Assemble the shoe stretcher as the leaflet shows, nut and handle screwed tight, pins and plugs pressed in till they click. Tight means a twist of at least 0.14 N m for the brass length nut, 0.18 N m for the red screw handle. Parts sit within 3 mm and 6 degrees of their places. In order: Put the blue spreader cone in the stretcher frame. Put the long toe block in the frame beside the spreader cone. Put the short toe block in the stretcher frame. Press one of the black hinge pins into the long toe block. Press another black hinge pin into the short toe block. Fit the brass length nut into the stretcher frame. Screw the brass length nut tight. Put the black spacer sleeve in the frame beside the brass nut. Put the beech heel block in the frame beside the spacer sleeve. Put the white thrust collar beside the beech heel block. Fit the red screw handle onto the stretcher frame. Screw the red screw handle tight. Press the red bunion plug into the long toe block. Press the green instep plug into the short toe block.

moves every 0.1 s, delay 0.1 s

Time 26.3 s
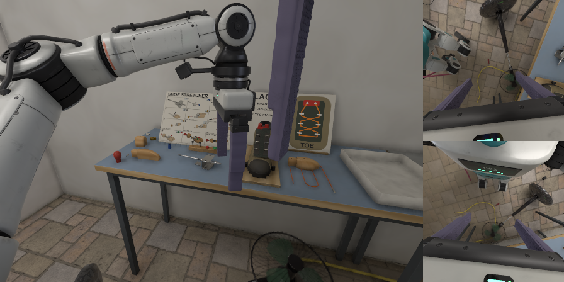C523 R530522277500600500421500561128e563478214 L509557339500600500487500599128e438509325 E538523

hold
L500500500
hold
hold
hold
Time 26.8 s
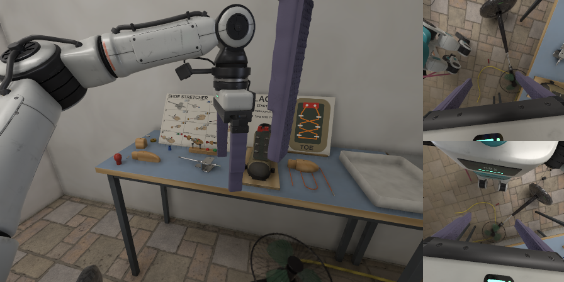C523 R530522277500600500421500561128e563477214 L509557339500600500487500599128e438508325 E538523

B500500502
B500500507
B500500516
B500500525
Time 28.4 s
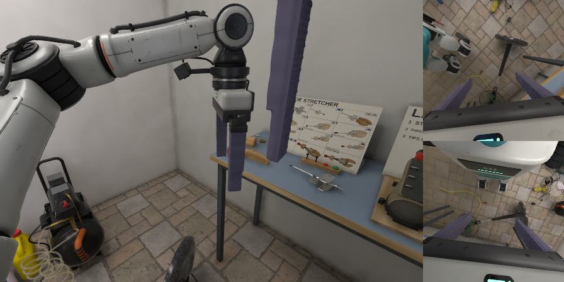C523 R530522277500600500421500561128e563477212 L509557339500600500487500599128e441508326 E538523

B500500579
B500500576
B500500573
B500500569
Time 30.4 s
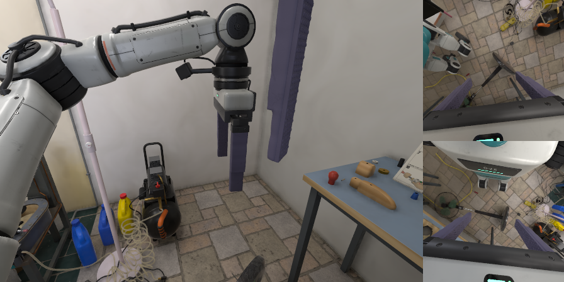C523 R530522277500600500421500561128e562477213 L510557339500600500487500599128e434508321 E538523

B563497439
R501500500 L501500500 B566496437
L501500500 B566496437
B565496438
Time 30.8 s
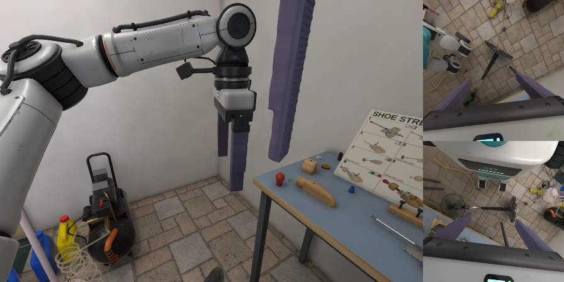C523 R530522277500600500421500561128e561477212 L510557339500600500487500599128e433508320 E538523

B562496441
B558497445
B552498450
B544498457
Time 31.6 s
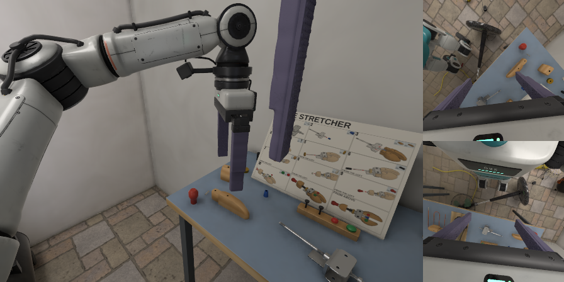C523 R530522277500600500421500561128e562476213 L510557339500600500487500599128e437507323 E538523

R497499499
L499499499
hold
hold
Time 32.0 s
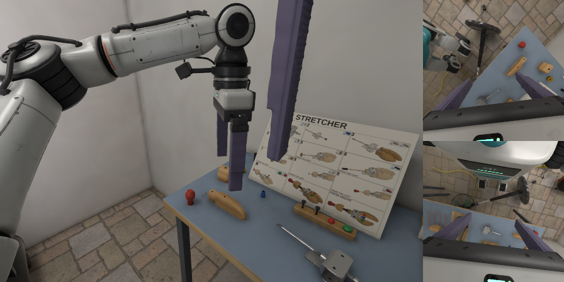C523 R530522277500600500421500561128e563477214 L509557339500600500487500599128e438508325 E538523

hold
hold
E491503
E468512
E436524
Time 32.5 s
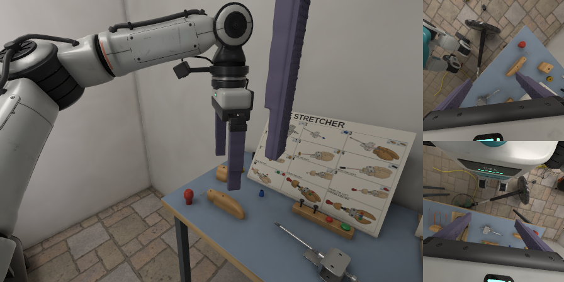C524 R529521278500600500419500559128e563476215 L507557340500600500485500599128e436507323 E537523

E408535
E395539
E404536
E431526
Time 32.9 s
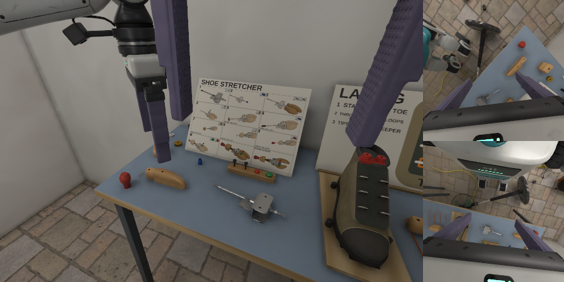C532 R507518285500600500403500525128e563473239 L464553334500600500449500586128e404504292 E515532

hold
hold
hold
hold
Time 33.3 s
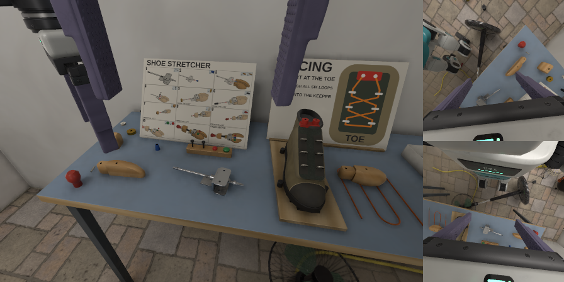C536 R497516286500600500400500507128e560471251 L446552326500600500434500576128e394502274 E504535

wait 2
L500502502500501501460
L500509511498509506460
L499518521496518512460
L500525529495523516460
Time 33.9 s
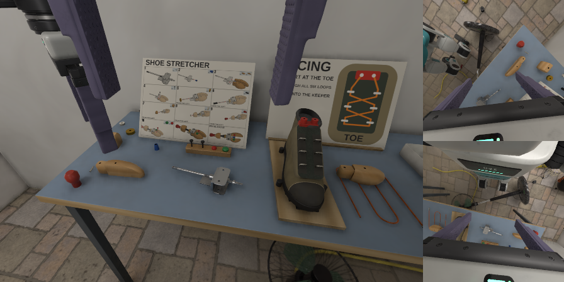C536 R497516286500600500400500507128e560471251 L445553328496600499439498579122e397502277 E504536

L499527533494526517460
L499528534494527518460e544507527
L499528535495527519479e544509523
L499527537496527519500e542513520
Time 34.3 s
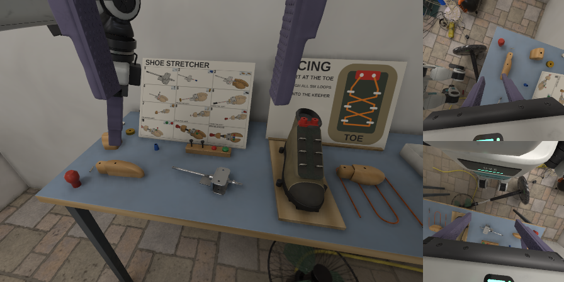C536 R497516286500600500400500507128e560471251 L445565341471595496473496596041e414505289 E504536

L500526537497527518500
L500526539502528518500
L501526541508528518500
L502525542510528517500
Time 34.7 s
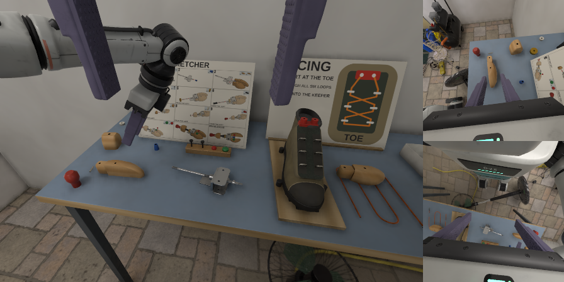C536 R497516286500600500400500507128e559471251 L444576358446584509515499599040e430512297 E504536

L503525542509528517500
L504525542509528517500e505519507
L505524540509527516500e497526507
L506520533508523513500e494525506
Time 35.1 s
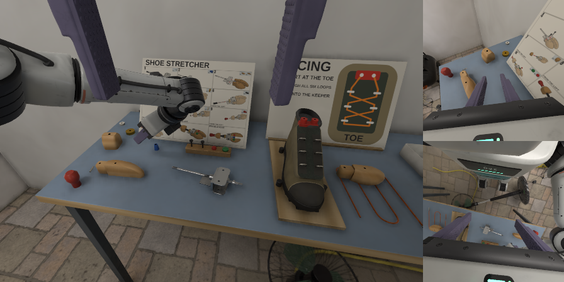C536 R497516286500600500400500507128e560471251 L445587376437564543554497584040e435519300 E504536

L505515525506518510500e492522504
L502507514504510505500e493513502
hold
hold
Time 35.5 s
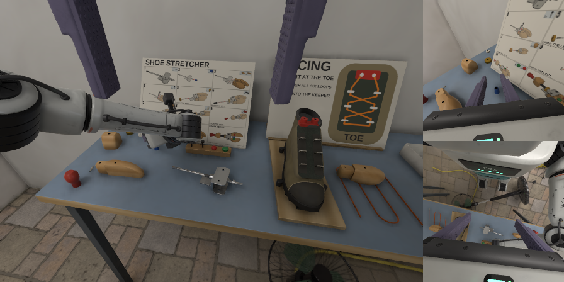C536 R497516286500600500400500507128e560471251 L447594387442550564574501567040e433528302 E504536

L501500500
hold
hold
hold
L503511498
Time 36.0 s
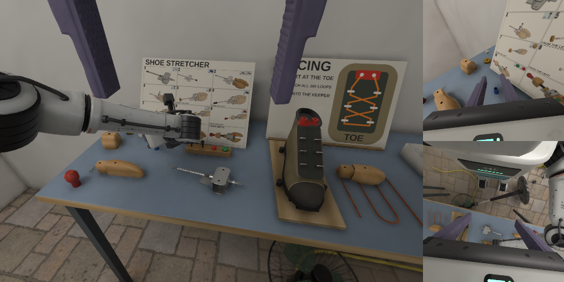C536 R497516286500600500400500507128e559471251 L447594387442550565575500567040e432528302 E504536

L505522497
L504524498
L501519500
L500514500e498514501
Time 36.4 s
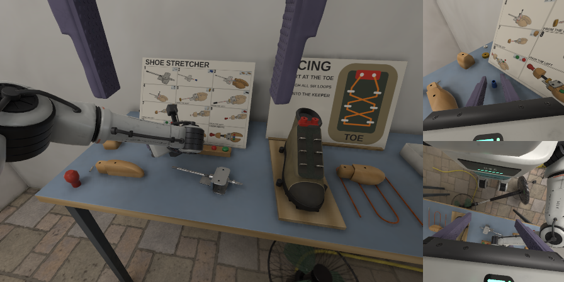C536 R497516286500600500400500507128e559471251 L449602386442550565575500567040e434532303 E504536

L500511500e497514501
L499508500e500508501
L499509500e499506500
hold
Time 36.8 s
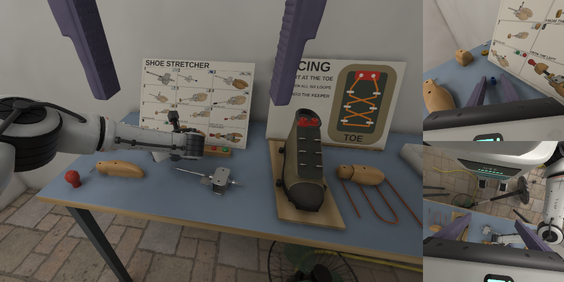C536 R497516286500600500400500507128e559472251 L449605387442549565575500567040e434537304 E504536

hold
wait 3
L500507500
L500504499
L501501499
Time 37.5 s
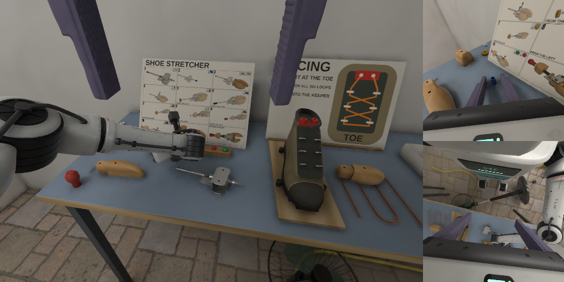C536 R497516286500600500400500507128e559471251 L449605387442549565575500567040e434538304 E504536

L501499498
hold
hold
L500499500
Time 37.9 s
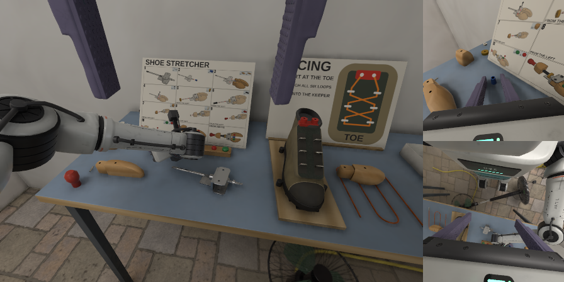C536 R497516286500600500400500507128e560471251 L449605386442550565575500567040e434537303 E504536

hold
hold
hold
L500500500500500500460
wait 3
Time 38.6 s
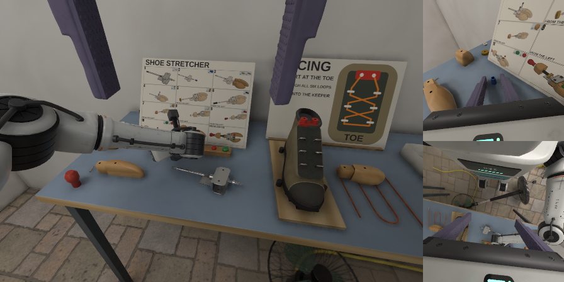C536 R497516286500600500400500507128e560471251 L450604386442550565575500567040e434537303 E504536

hold
hold
hold
hold
L501496500
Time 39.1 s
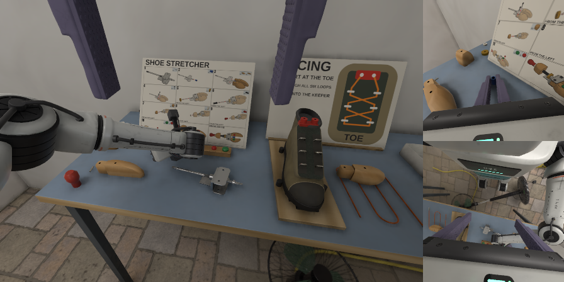C536 R497516286500600500400500507128e560471251 L450604386442550565575500567015e434537303 E504536

L502487499498500499500
L507478494493497494500
L516473487486494486500
L525473480481493481500
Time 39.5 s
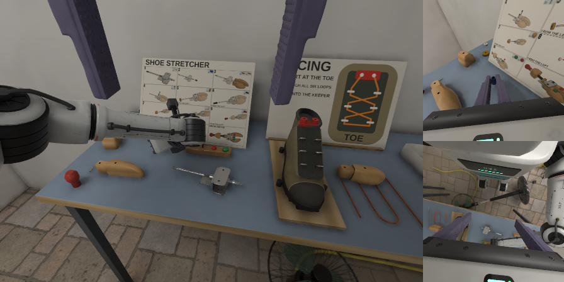C536 R497516286500600500400500507128e560471251 L452598384444559559573500569015e433533303 E504536

L531476476479492478500
L537483473480492476500
L543493470482493475500e504496499
L546500468483493474500e503501501
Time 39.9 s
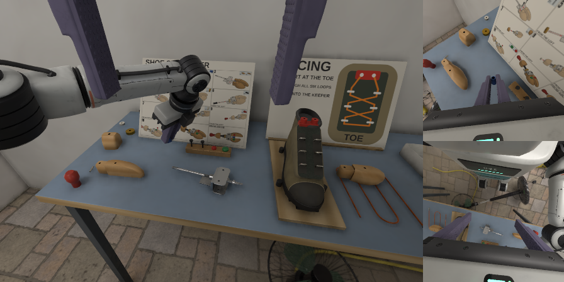C536 R497516286500600500400500507128e559471251 L467589373465588531564498577015e434527302 E504536

L548501467482492474500e501507500
L548502467482492473500e499511502
L549502467483493473500
L549500468483493473500
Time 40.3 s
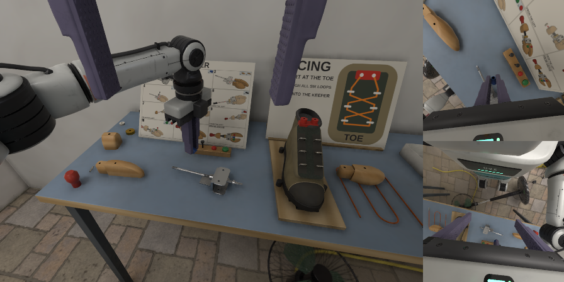C536 R497516286500600500400500507128e560471251 L488589358502600505553495585015e434529302 E504536

L549499468483492473500
L548500469483492473500
L547502470483493473500e485530498
L545507472485493473500
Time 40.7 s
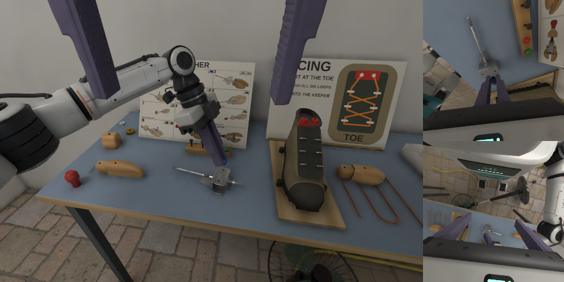C536 R497516286500600500400500507128e560471251 L510588344542589483542498591015e431539303 E504536

L540512476488492473500
L530516482491493478500
L517517490495496487500
L507514496498499495500
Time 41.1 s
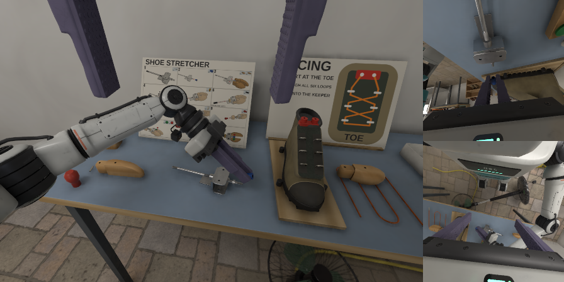C536 R497516286500600500400500507128e560471251 L525593335572565476532500595015e423556300 E504536

L502507499
L500502500500500500500
hold
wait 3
L500507502
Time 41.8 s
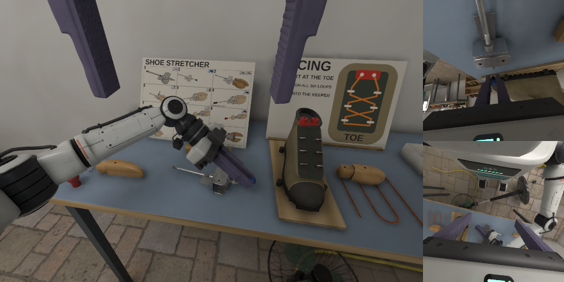C536 R497516286500600500400500507128e559471251 L526596335573563475532500595015e423560299 E504536

L501513504
L500513504
L498508503
L496504501
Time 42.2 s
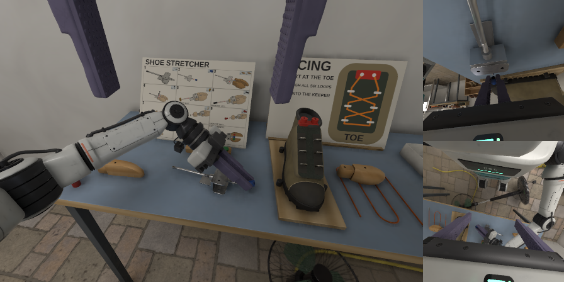C536 R497516286500600500400500507128e559471251 L526600336573563475532501595015e424562299 E504536

L495501501
L496500501
L497500501
L498501501
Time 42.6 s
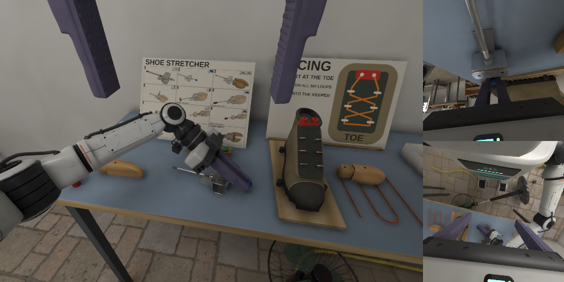C536 R497516286500600500400500507128e559471251 L525601337573563475532500595015e423562299 E504536

L498501501
L499502501501500502500
L499502501502500504500
L499502500503500507500
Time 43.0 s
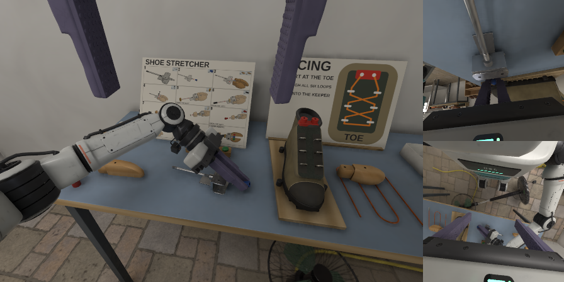C536 R497516286500600500400500507128e559471251 L524602337573564476532500595015e423562299 E504536

L499501500503500510500e505482505
L499502500503500511500
L499501500504500511500
L498501500504500511500
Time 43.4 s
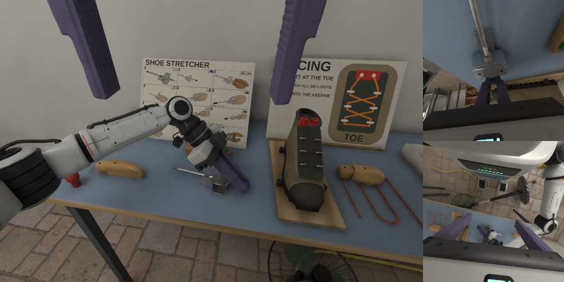C536 R497516286500600500400500507128e559471251 L523602337563574479532500595015e425556301 E504536

L498501501504500511500
L498500501503500509500
L498500501502500507500
L498500501
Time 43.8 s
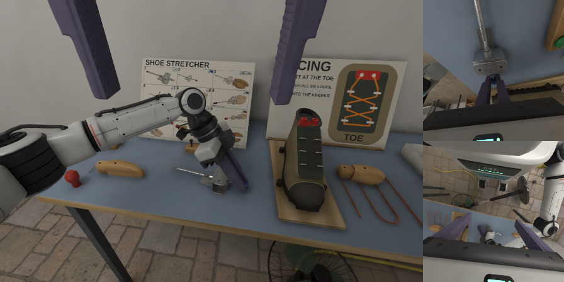C536 R497516286500600500400500507128e559471251 L522603337551585483531500595015e429550302 E504536

L497500501
L496500501500500500500
L497500501
hold
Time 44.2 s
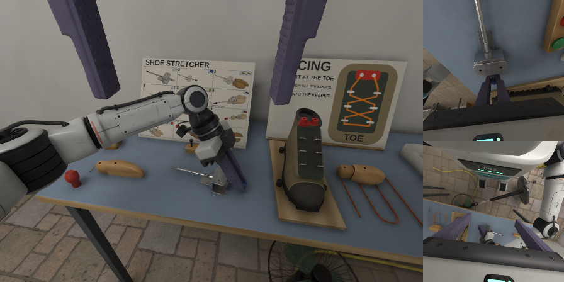C536 R497516286500600500400500507128e560471251 L521603338548586484532500595015e430549303 E504536

hold
hold
L500500500500500500514
hold
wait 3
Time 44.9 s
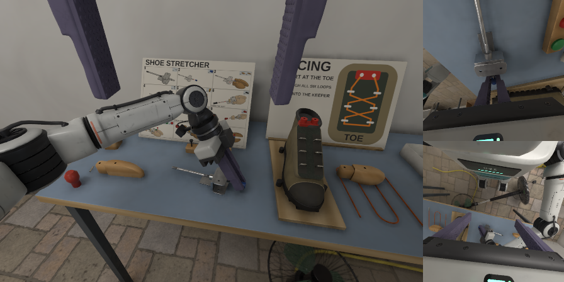C536 R497516286500600500400500507128e560471251 L521603338548586484532500595021e430549303 E504536

hold
L504500498502500506500
L512501496505500516500
L517501494508500523500
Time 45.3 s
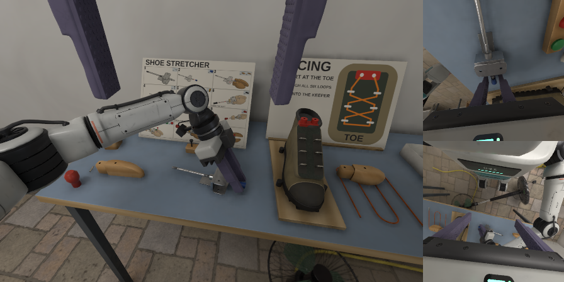C536 R497516286500600500400500507128e560471251 L522603338545588485532500595029e432548303 E504536

L518501493509500525500
L512500491507500520500
L502500487504500511500e518485497
L493500489502500504500e497492501
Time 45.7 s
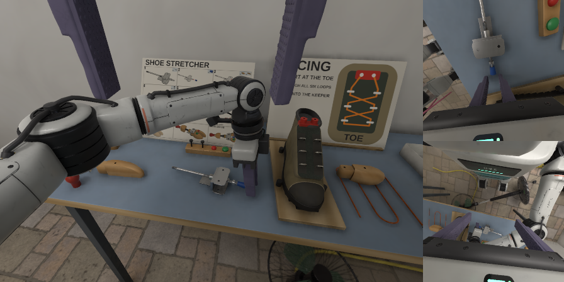C536 R497516286500600500400500507128e559471251 L528603334513599495532501595029e453538303 E504536

L489500494
L489501499
L489500502
L489500503
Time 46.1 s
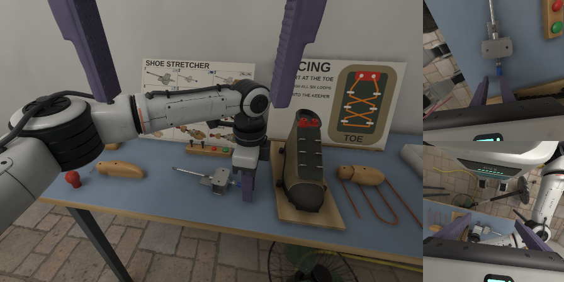C536 R497517286500600500400500507128e560471251 L525604332510599497532500595029e449537303 E504536

L490500503
L492500503
hold
L499500500
